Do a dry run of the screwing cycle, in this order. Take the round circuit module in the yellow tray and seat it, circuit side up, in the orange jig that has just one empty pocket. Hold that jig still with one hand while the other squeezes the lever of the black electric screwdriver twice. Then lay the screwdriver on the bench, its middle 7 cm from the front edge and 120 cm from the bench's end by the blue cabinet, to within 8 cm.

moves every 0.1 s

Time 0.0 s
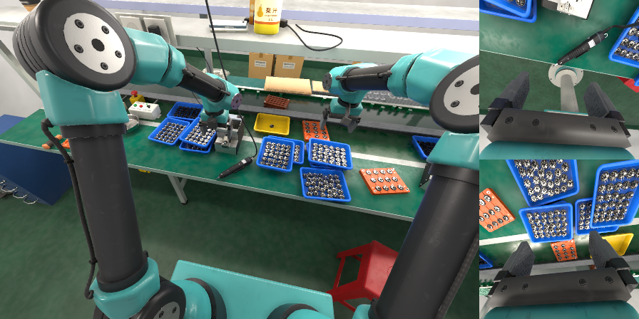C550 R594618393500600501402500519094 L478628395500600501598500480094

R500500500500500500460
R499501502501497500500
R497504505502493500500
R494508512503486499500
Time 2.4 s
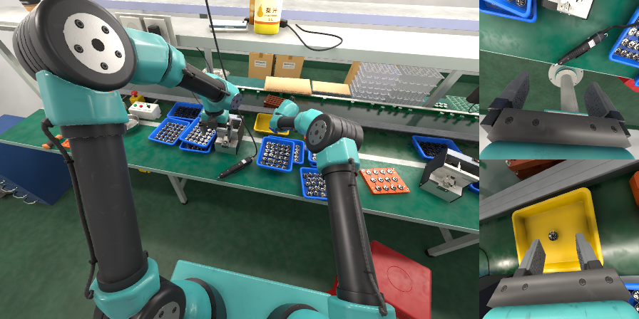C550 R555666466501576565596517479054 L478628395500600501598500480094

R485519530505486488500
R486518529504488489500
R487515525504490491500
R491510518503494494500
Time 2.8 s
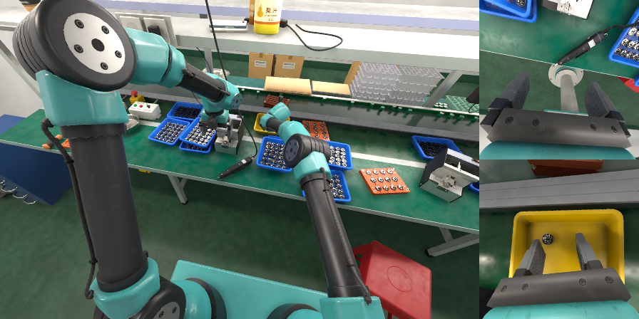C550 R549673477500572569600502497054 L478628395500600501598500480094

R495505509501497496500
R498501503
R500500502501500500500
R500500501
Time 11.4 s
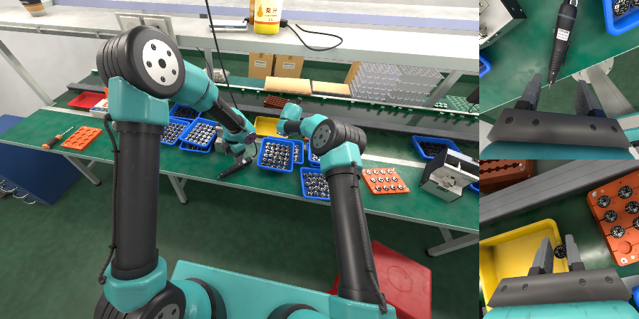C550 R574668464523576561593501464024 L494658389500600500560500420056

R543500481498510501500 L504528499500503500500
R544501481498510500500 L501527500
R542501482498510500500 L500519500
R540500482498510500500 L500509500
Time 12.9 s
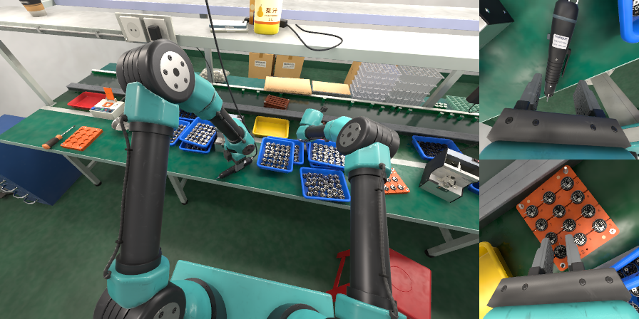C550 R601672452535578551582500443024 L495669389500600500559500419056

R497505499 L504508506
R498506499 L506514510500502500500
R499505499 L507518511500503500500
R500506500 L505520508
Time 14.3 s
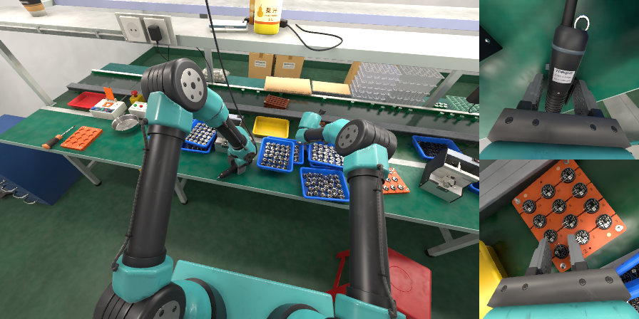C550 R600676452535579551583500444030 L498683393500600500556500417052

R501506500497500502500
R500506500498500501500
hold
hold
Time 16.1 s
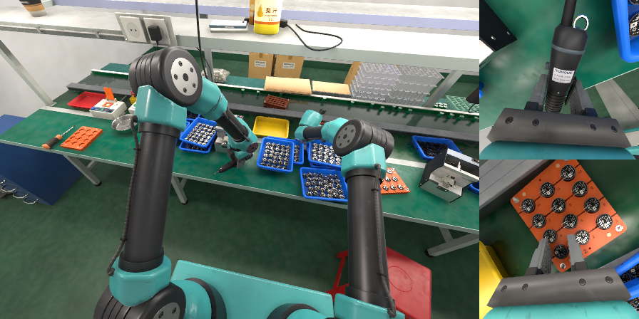C550 R600676452533581549583500444030 L498671393500600500556500417039

hold
hold
hold
L500499500500500500490
L500499500500500500490
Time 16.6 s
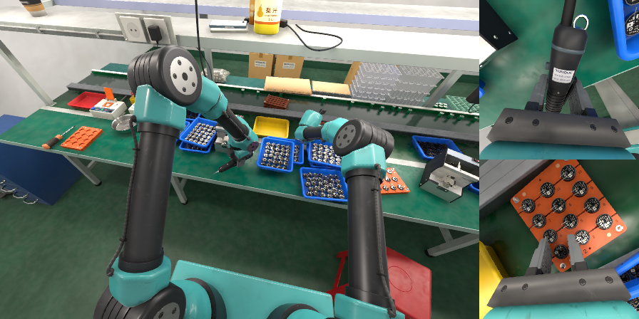C550 R600676452533581549583500444030 L498670393500600500556500417038

L500499500500500500490
hold
hold
hold
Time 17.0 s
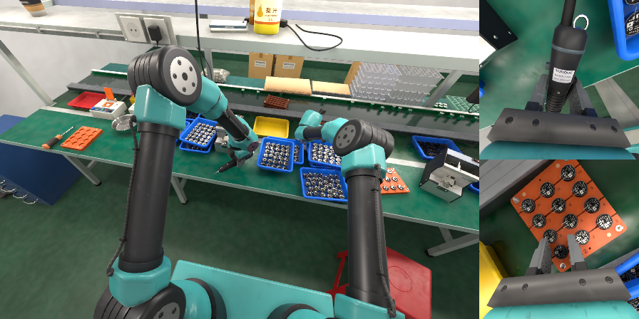C550 R600676452533581549583500444030 L498670393500600500556500417038

hold
hold
hold
hold
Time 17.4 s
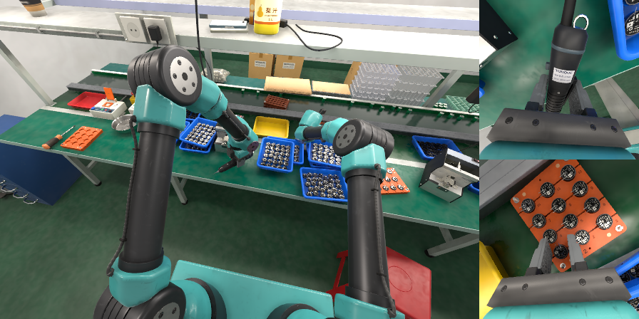C550 R600676452533581549583500444030 L498670393500600500556500417038

hold
hold
hold
hold
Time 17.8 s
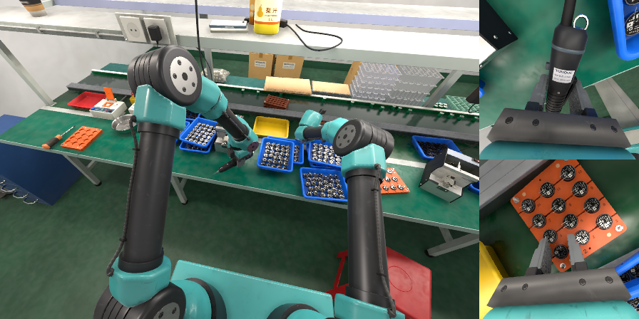C550 R600676452533581549583500444030 L498670393500600500556500417038

L500499501500500500509
hold
hold
hold
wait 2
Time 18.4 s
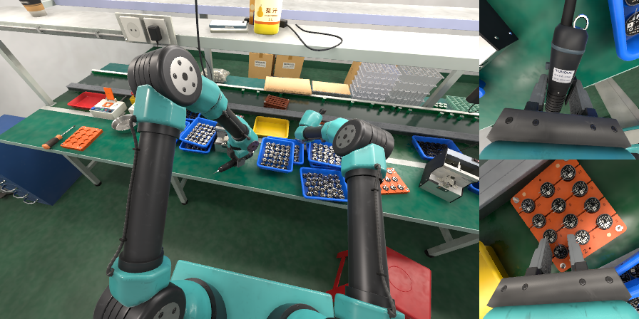C550 R600676452533581549583500444030 L498670393500600500556500417039

L500499500500500500490
hold
hold
hold
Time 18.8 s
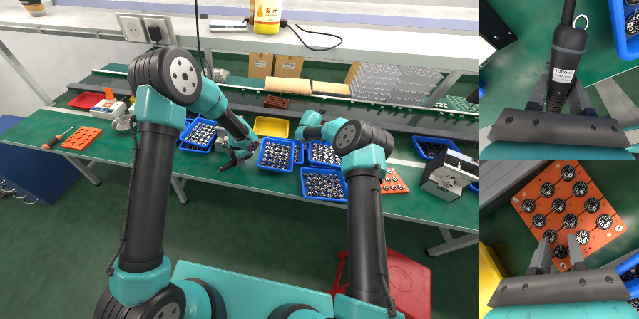C550 R600676452533581549583500444030 L498670393500600500556500417038

hold
hold
hold
hold
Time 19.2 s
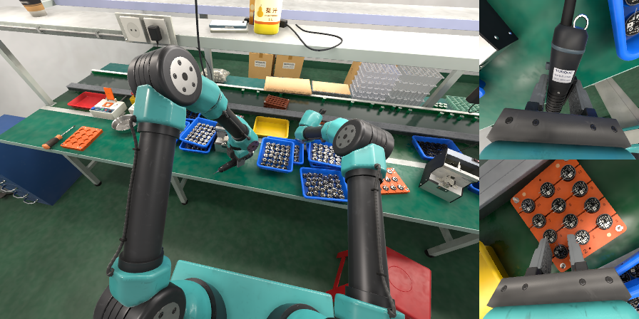C550 R600676452533581549583500444030 L498670393500600500556500417038

hold
hold
hold
hold
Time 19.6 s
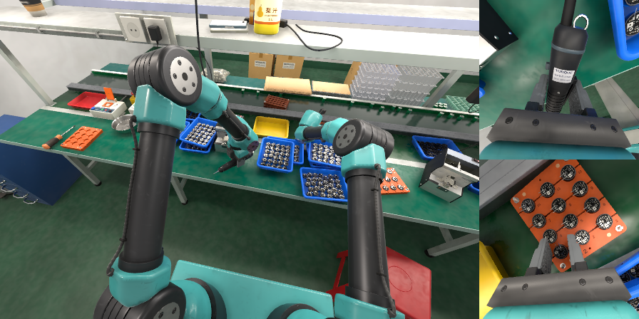C550 R600676452533581549583500444030 L498670393500600500556500417038

hold
hold
hold
L500500500501500500509
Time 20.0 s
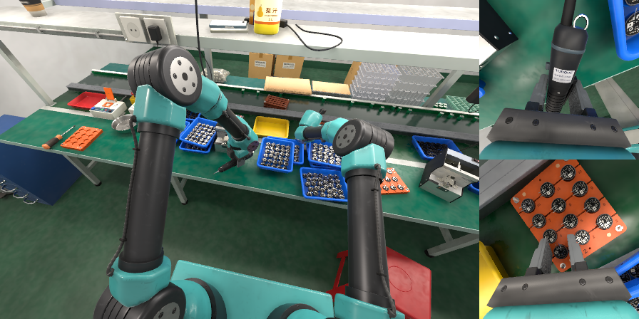C550 R600676452533581549583500444030 L498670393500600500556500417038

hold
L500499500500500500500
hold
hold
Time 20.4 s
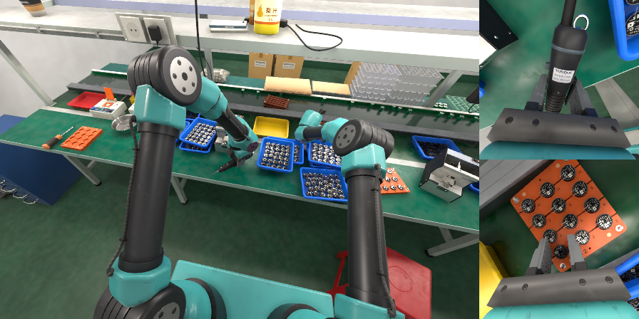C550 R600676452533581549583500444030 L498670393500600500556500417039

R500504500 L499499500
R500498499 L494499501500503500500
R499491498 L488500502500506500500
R497479497 L478500503500511500500
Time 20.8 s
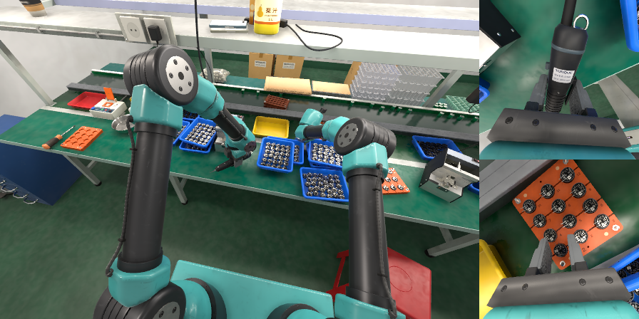C550 R600674451533581549583500444030 L495670394500600500551500414039

R495471494 L470500505500514500500
R492463489 L466501505500516500500
R489462483 L466501505500517500500
R486461480 L465501505500517500500
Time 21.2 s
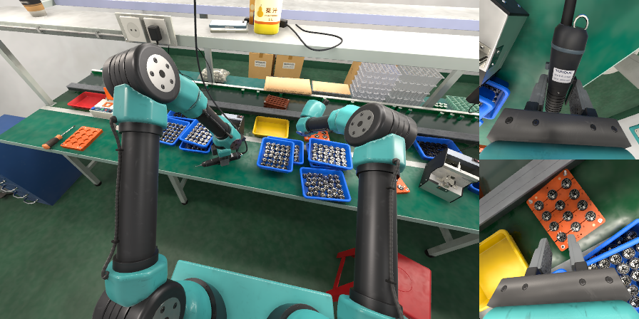C550 R596658445533581549583500444030 L479671396500600500527500404039

R486465480 L465501505500517500500
R490474485 L465501504500518500500
R494484491 L466500505500517500500
R498493496 L466501505500517500500
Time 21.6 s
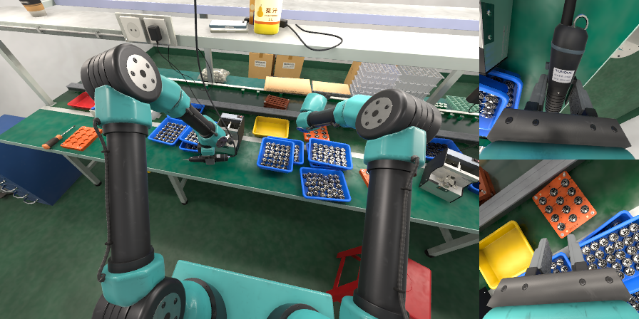C550 R592648439533581549583500444030 L464672398500600500500500400039

L465502505500517500500
L469505504500515500500
L475510504500513500500
L485516503500508501500
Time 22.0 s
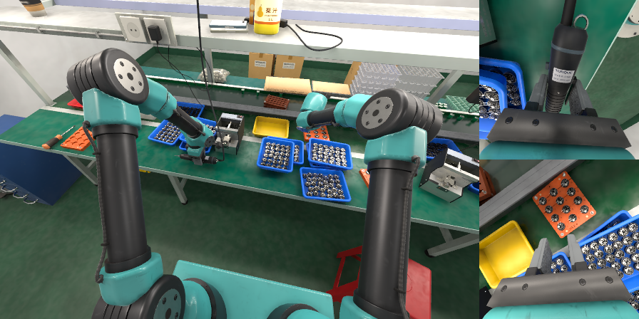C550 R592647439533581549583500444030 L451676400500600500478500402039

L494519501
L499516500
L500511500
L501505500
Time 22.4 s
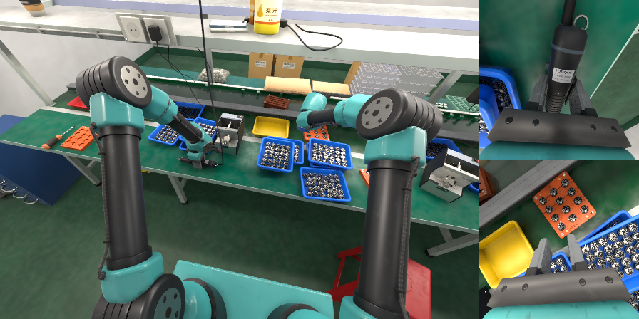C550 R592647439533581548583500444030 L450682400499600500477500403039

L500501500
hold
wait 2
L501501500500500499515
L501500499
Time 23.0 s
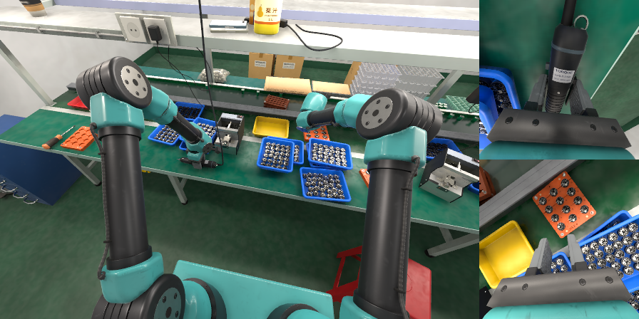C550 R592647439533581548583500444030 L451683400500600500478500403045

L501494499
L500486500
L500475500
R499500500 L500465498
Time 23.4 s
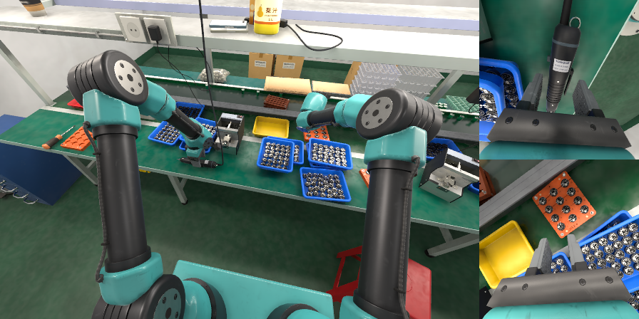C550 R592647439533581548583500444030 L451674400500600500478500403054

L499458494
L498457490
L497456487
L497459486
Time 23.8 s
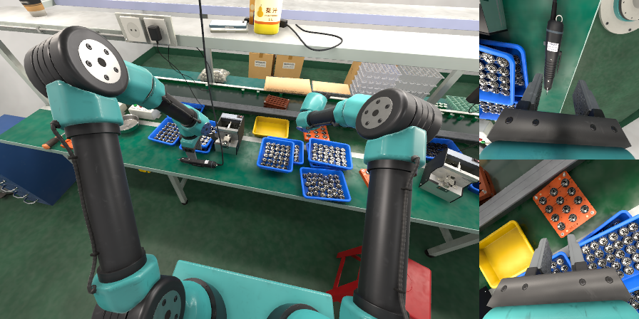C550 R591647439533581548583500444030 L450655395500600500478500403054

L498470489
L498483493
L499492497
hold
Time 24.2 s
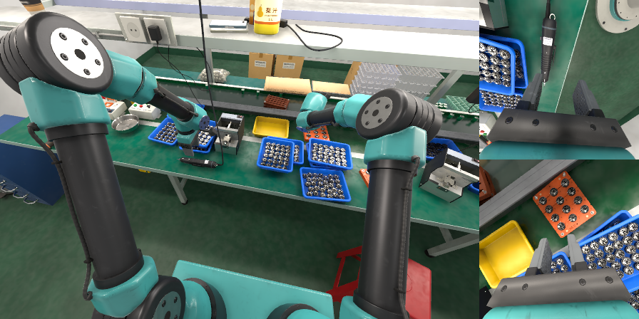C550 R591647439533581548583500444030 L449648392500600500478500403054

hold
L500500500
hold
hold
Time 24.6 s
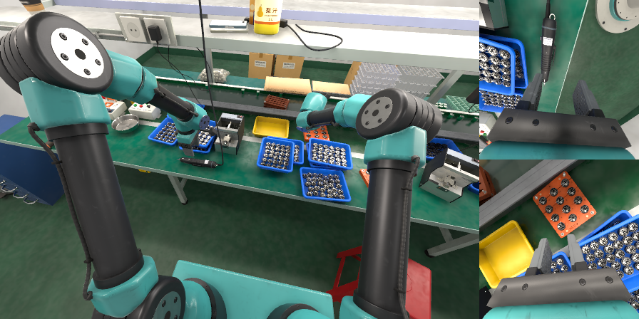C550 R591647439533581548583500444030 L449648392500600500478500403054

hold
hold
hold
hold
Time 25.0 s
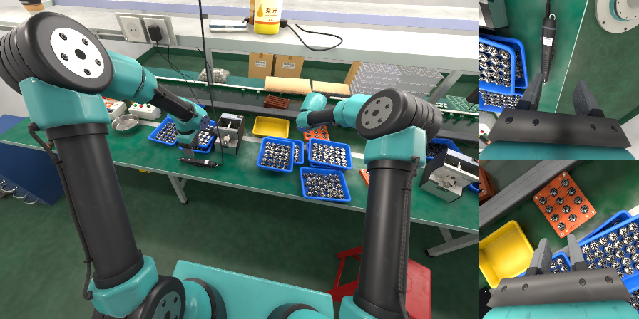C550 R591647439533581548583500444030 L449648392500600500478500403054

done
